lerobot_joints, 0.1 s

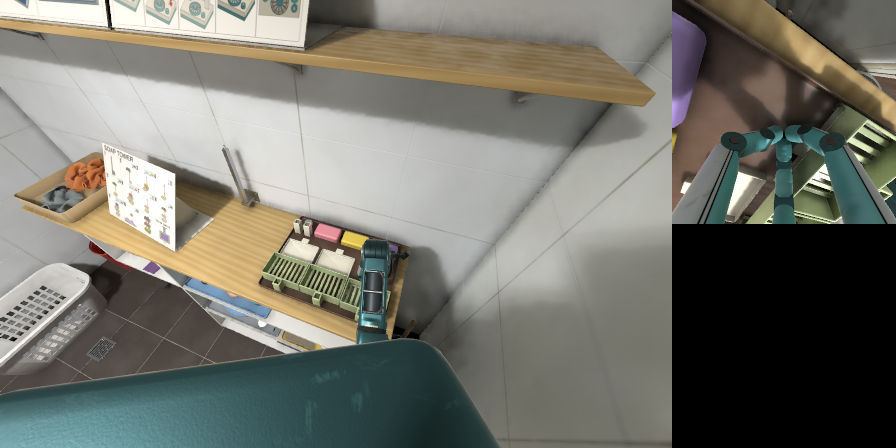R joints -76 22 88 -8 -75 -167, 207 456 821, -3 -6 -100, -46 -89 7, 5, tips 0 -11 152, 9 5 152, -10 6 152. Torso joints 665. Base. Head 83 49. Camera 40 78 1557, 8 65 -75, 99 -12 0
{"j1.pos": -76.0, "j2.pos": 22.3, "j3.pos": 88.3, "j4.pos": -8.1, "j5.pos": -75.4, "j6.pos": -167.0, "grip.pos": 4, "thumb_x.pos": 0.0, "thumb_y.pos": -10.8, "thumb_z.pos": 152.1, "index_x.pos": 9.4, "index_y.pos": 5.4, "index_z.pos": 152.2, "middle_x.pos": -9.6, "middle_y.pos": 5.5, "middle_z.pos": 152.2, "t1.pos": 664.8, "forward.pos": 0.0, "left.pos": 0.0, "turn_left.pos": 0.0, "pan.pos": 83.0, "tilt.pos": 48.7}

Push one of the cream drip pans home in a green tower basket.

{"j1.pos": -75.9, "j2.pos": 22.6, "j3.pos": 88.6, "j4.pos": -8.0, "j5.pos": -76.0, "j6.pos": -167.1, "grip.pos": 5, "thumb_x.pos": 0.0, "thumb_y.pos": -12.9, "thumb_z.pos": 152.2, "index_x.pos": 11.5, "index_y.pos": 6.8, "index_z.pos": 152.3, "middle_x.pos": -11.3, "middle_y.pos": 6.4, "middle_z.pos": 152.3, "t1.pos": 664.8, "forward.pos": 0.0, "left.pos": 0.0, "turn_left.pos": 0.0, "pan.pos": 83.0, "tilt.pos": 48.7}
